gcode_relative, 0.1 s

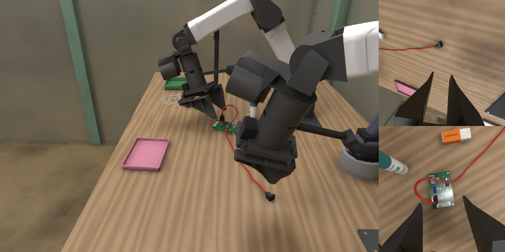R 350 -205 55, -32 21 -92, 40 91 7, 75. L 257 166 105, 22 -30 -93, 9 96 -28, 30. Camera 379 618 455, 7 -87 -48, -100 -7 -2

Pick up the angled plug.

T2 G91 G1 X-0.9 Y-2.9 Z-2.2 A1.3 B-0.3 C-3.5 S30.4
